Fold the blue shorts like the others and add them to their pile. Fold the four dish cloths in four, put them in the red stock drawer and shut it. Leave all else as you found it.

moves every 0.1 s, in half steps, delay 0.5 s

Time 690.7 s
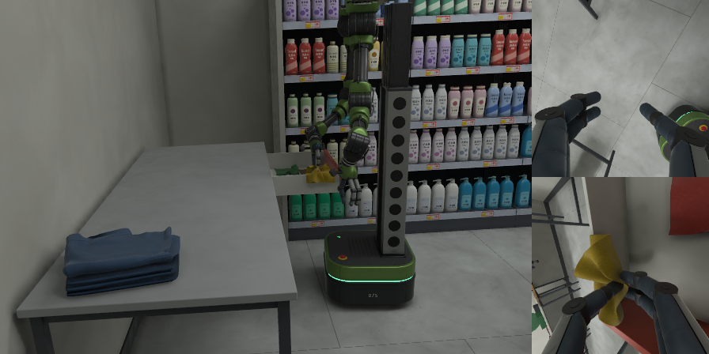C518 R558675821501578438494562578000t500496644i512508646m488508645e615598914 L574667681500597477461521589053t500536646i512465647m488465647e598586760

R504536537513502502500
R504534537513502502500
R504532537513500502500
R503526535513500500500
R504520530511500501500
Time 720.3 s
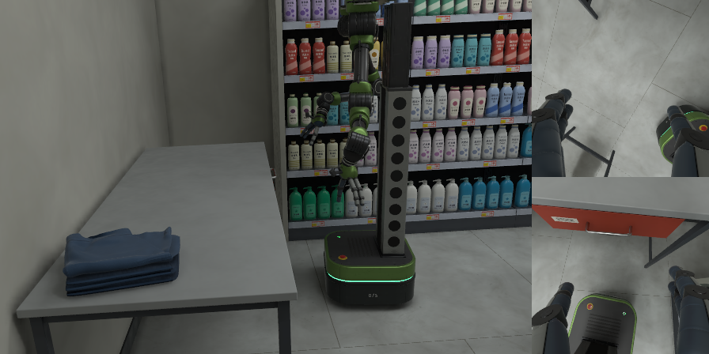C518 R549647874446584497480491597126t500425646i512574647m488574646e651588934 L574667681500597477461521589126t500575645i512426646m488426647e598586760

done
